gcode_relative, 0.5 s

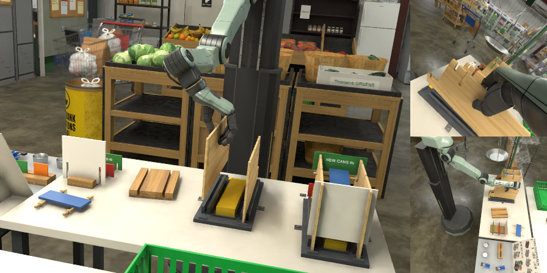R 677 212 216, -6 -1 -100, -43 90 2, 0, tips 21 50 148, 27 71 148, 4 66 149, -16 78 146. Base. Camera 1909 780 624, -86 -42 -29, -46 88 7

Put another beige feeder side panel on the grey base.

G91 G1 X1.2 Y2.3 Z-10.8 A-0.2 B0.4 C1.4 S0.0
